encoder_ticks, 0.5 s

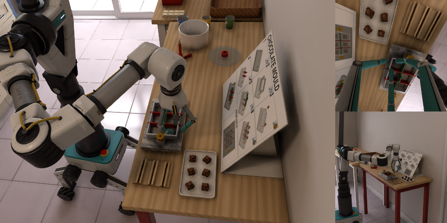R joints 89 53 -75 113 94 -96 -111, 567 -206 76, -1 11 -99, -99 13 2, 29, tips 0 -21 199, 18 10 199, -18 10 199. Torso joints 278. Base. Camera 765 -806 847, -24 64 -74, 96 26 -8
3062,2646,1199,3338,3115,957,781,29,0,-21,199,18,10,199,-18,10,199,278,0,0,2048

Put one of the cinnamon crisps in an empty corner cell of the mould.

3038,2641,1200,3127,3135,1002,729,29,0,-21,199,17,10,199,-17,10,199,278,0,0,2048
